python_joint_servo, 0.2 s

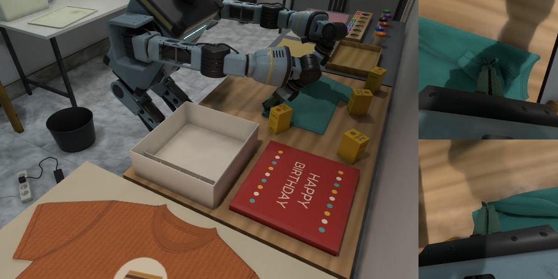R joints 128 5 -99 36 -63 116 -146, 586 -124 38, -56 0 -83, 1 100 0, 4. L joints 126 7 -83 32 94 -112 28, 639 154 47, -36 -1 -93, 0 100 -1, 3. Torso joints 261. Base. Camera 886 -1096 683, -39 67 -64, 87 50 0
right.servo_j([2.235, 0.089, -1.733, 0.622, -1.101, 2.019, -2.544])
right.gripper.move(0.004)
left.servo_j([2.202, 0.114, -1.444, 0.558, 1.643, -1.962, 0.481])
left.gripper.move(0.003)
torso.move(0.261)
base.move(0.000, 0.000, 0.000)

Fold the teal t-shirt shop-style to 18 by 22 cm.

right.servo_j([2.248, 0.129, -1.726, 0.707, -1.100, 1.987, -2.504])
right.gripper.move(0.006)
left.servo_j([2.243, 0.220, -1.472, 0.787, 1.708, -1.924, 0.607])
left.gripper.move(0.000)
